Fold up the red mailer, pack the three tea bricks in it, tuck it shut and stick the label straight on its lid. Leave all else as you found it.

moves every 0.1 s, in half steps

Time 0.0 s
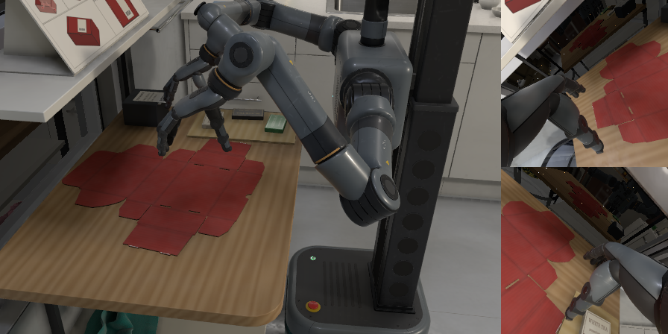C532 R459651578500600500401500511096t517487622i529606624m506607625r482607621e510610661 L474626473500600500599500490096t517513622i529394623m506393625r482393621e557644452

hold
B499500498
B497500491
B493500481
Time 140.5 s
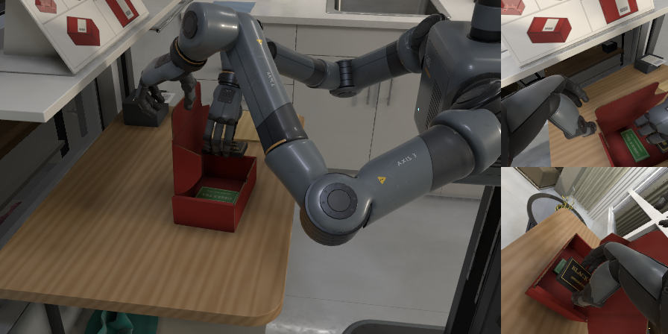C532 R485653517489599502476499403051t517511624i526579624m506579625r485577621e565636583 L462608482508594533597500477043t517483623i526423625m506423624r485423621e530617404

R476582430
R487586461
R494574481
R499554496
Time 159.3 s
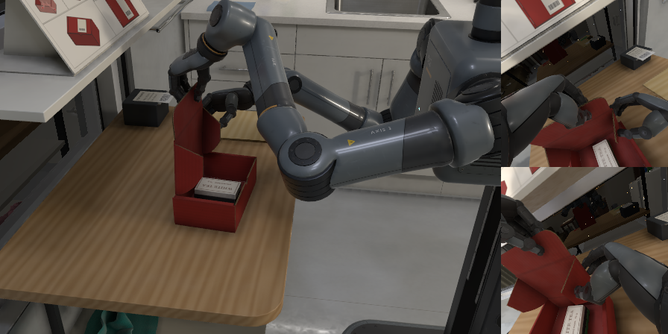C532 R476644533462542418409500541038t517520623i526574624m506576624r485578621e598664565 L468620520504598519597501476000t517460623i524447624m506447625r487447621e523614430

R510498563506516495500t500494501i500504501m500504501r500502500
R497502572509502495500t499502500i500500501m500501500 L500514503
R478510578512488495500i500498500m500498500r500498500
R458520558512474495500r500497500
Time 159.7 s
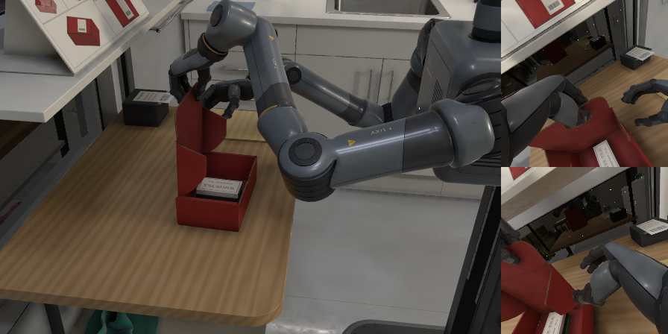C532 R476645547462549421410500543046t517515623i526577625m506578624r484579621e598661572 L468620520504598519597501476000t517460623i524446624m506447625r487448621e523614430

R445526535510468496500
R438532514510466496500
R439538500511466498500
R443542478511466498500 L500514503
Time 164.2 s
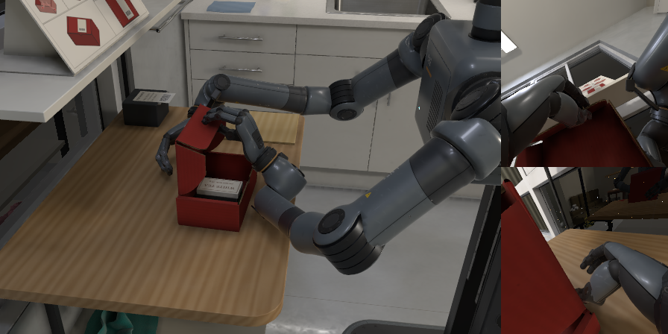C532 R458669525515564425402500481043t517518624i526577625m506577624r485577621e564645570 L478635518407495537495600501000t517459623i524445624m506444626r487444621e539640416

hold
Rt501493500
L497518500499502490500
Rt501492500 L499510498497502481500
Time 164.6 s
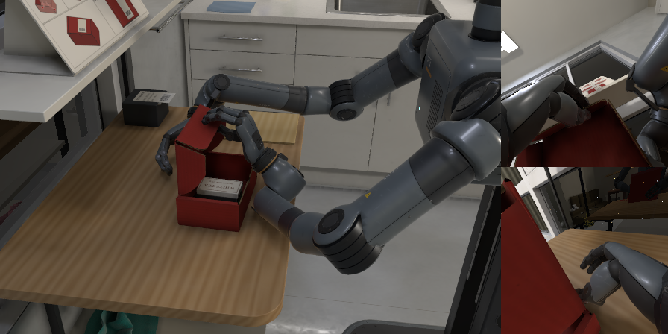C532 R458669525515564425402500481043t517517624i526577625m506577624r485577621e564645570 L478635518407497537497600501000t516459623i524445625m506443627r487443622e539640416

L502500499493502471500t503477490i499514495m500512495r500505498
L502500499493502471500t501492497i500505498m500504498r500502499e504498478
L500502500496502477500t500501500i500499500m500499500r500499500
L498502501496500480500t500501500i500499500m500499500r500499500
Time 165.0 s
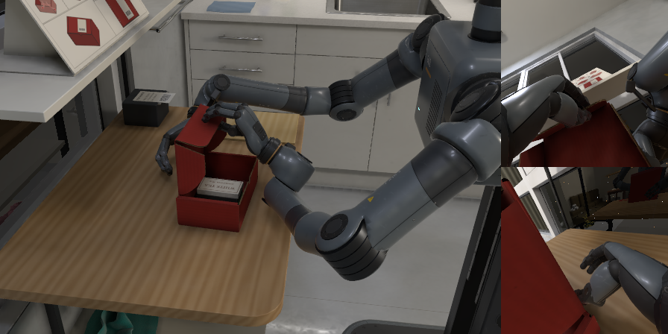C532 R458669525515564425402500481046t517515624i526577625m506577624r485577621e564645570 L479634518408513537513599497002t516460623i524442625m506441627r486441622e540640412

Rt501495500 L500500500496500480500
Rt501496500 L504496502496500480500i500501500m500501500r500500499
Rt501497500 L505494503496500477500t500502499i500499499m500499499r500499499
Rt500498500 L510492505495500473500t501509500i501492499m500492499r500495499
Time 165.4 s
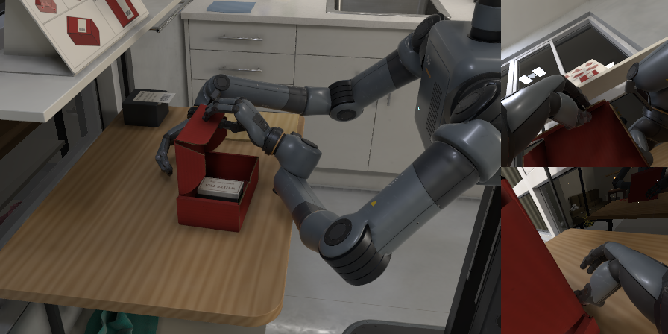C532 R458669525515564425402500481047t517513624i526577625m506577624r485577621e564645570 L480633518411526537526597495005t516461623i525441625m506439627r486440622e541641410

Rt500499500 L512492505494500468500t501505500i500498499m500499498r500499499
L514488507494498466500t500507500i501494499m500497498r500495499e502504506
Rt500501500 L514484507492498464500t500504500i500495499m500499497r500496499
L511480506491498463500t500509500i501491500m500492498r499492499
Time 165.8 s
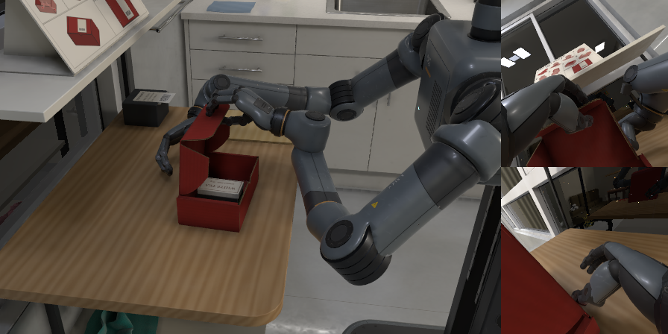C532 R458669525515564425402500481047t517514624i526577625m506577624r485577621e564645570 L483631519422552533552585490021t517470623i525433624m506433624r486433620e542642411

Rt500501500 L507480505491498465500t500504501i500497501m500496499r500495500
Rt500502500 L503478503491498465500t500508500i501494501m500492499r499494501
L500476500490498464500t500505500i500498500m500498500r500497501e477484528
Rt499502500 L497472500490498464500t500507500i500495500m500497501r500497500e472478532
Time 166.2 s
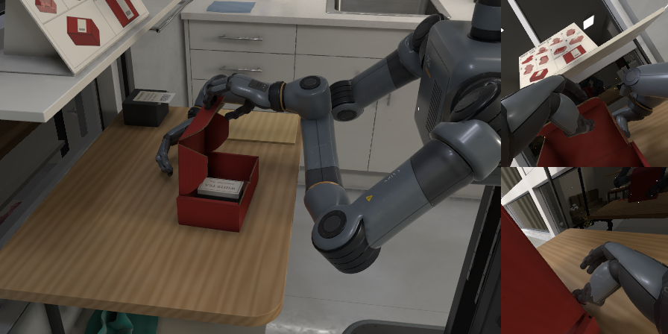C532 R458669525515564425402500481045t517515624i526577625m506577624r485577621e564645570 L484627519438574528573567485035t516478624i526427625m506426623r485426621e539641417

L494468500490498464500t500503500i500498500r500499500e474476537
L490464498490498464500t500504500i500497500m500497501r500497500e473472539
L483462496490498464500e471468539
L475464496491498465500t500503500i500498500e471464539
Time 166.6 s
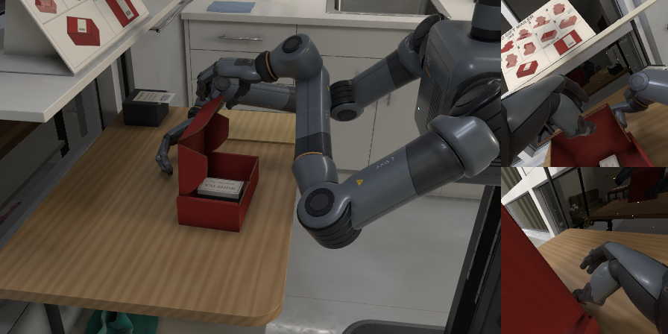C532 R458669525515564425402500481044t517516624i526577625m506577624r485577621e564645570 L482620518461589521588543482042t516483624i526424625m506423625r485424621e533635425

L465466496492498464500r500499500
L445470504494500463500
L430476511497500466500
L450486510497500479500
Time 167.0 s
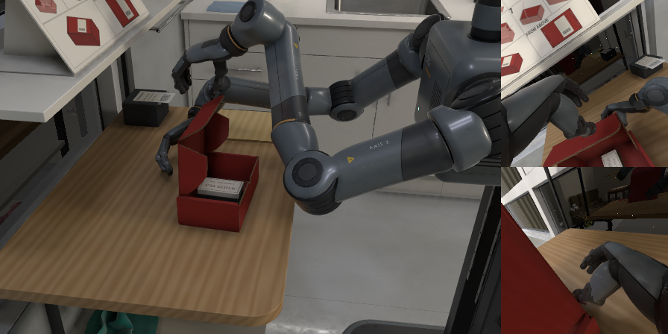C532 R458669525515564425402500481044t517516624i526577625m506577624r485577621e564646570 L470614519485597517597518481044t516484624i526423625m506423625r485423621e527625435

hold
hold
L500500497
L500506497500500500500t500499500i500501500
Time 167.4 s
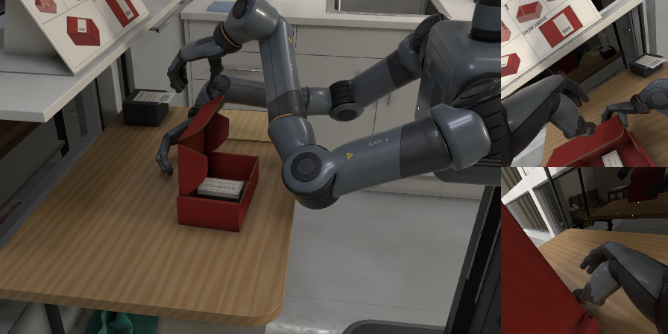C532 R458669525515564425402500481044t517516624i526577625m506577624r485577621e564646570 L470614519486598517597517481044t516484624i526423625m506423625r485423621e526623436

R502502499500502500500 L510532496496500493500
R504502499 L519556494494502484500
R506500498 L520558496494502478500
L513552497493500474500
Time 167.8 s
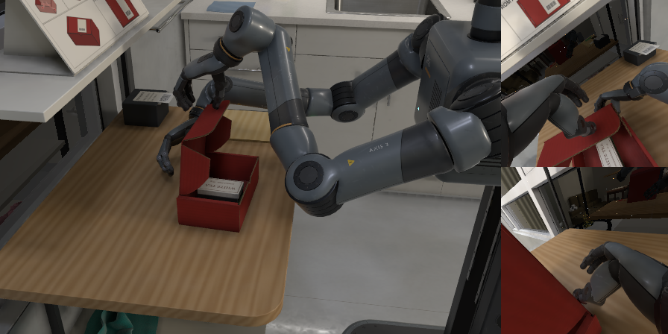C532 R459669524514564425402500482043t516517624i526577625m506577624r485577621e565646570 L474624518499599513598504480043t517483624i526424625m506423625r485423621e528627436

L504552499492500470500
Rt501499500 L497552500494500468500
L500546500494500478500
R500500500 L507538499493500492500t501499500
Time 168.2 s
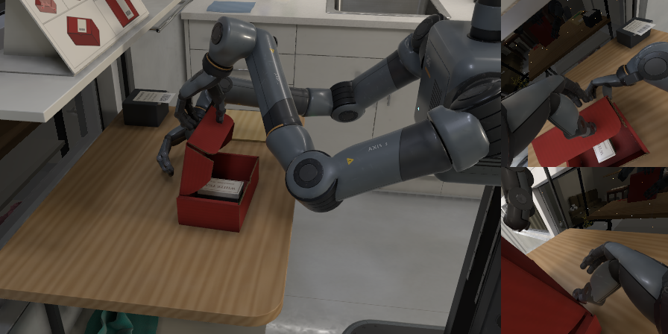C532 R459670524514564425402500482043t517517623i526577625m506577624r485577621e565646570 L475635518518598508597484480044t516484624i526424625m506423625r485423621e529627439

L520528496499500511500e512524474
L532520494505500527500
Rt501498500 L537520491508500536500t500498500
L537520491509500537500t500498500
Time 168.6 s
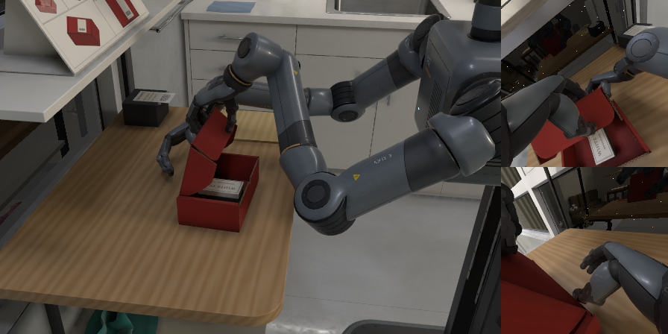C532 R459670524514564425402500482043t517517623i526577625m506577624r485577621e565646570 L481639517499599511598504480044t517484624i526424625m506423625r485423621e532634432

L537522491508500536500m500501500
L537524494508500536500
L534526494508500536500t499498500
L534528494508500536500
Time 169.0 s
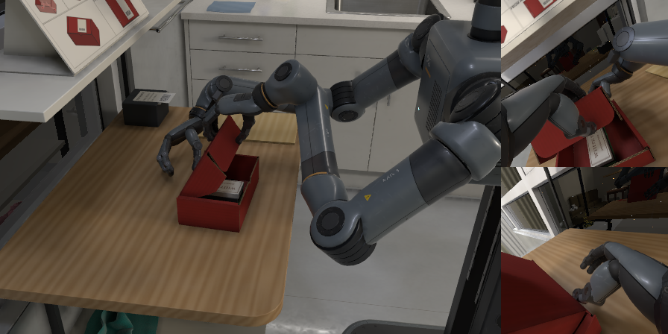C532 R459670524514564425402500482043t517517623i526577625m506577624r485577621e565646570 L487643515472595516593530481044t517483624i526423625m506423625r485423621e539642423

L530530495508500536500
Rt500498500 L527532495508500536500e530520458
L527534495508500536500e528516459
L526534496508502533500t500498500
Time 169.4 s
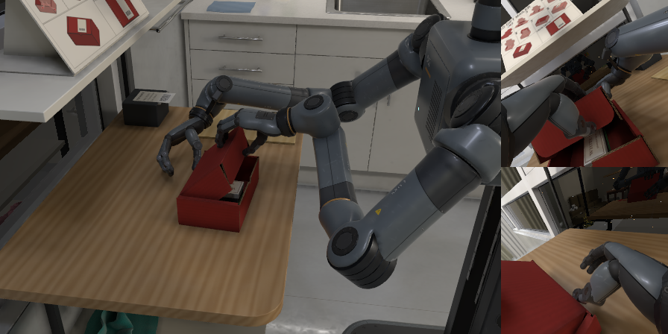C532 R459669524514564425402500482043t517517623i526577625m506577624r485577621e565646570 L492649514449583521582555484043t517483624i526423625m506423625r485423621e546647414

L516524497504502520500m500502500
Rt500497500
Rt501497501
hold
L501502502501500502500
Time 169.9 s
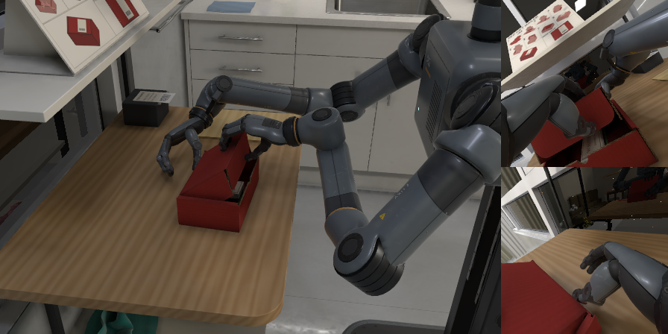C532 R459669524514564425402500482044t517516624i526577625m506577624r485577621e565646570 L493651514444580522579559484044t517483624i526423625m506423625r485423621e548648412

L506510500502500509500
L511520498503502516500i500501500r500501500
L513524497503502516500t500497499
L511526498m500502499
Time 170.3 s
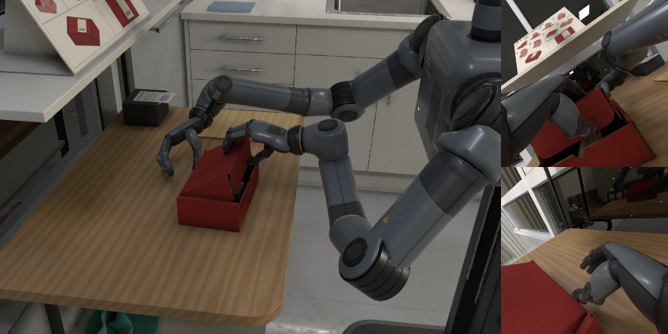C532 R459670524514564425402500482044t517516624i526577625m506577624r485577621e565646570 L495654514438575523574565484044t517484624i526423625m506423625r485423621e550649410

Rt501499499 L508520501499500496500t500497500
L505512503494500484500r500499500
L501504504491498478500
L502502506492498475500t500497500i500499500m500501500
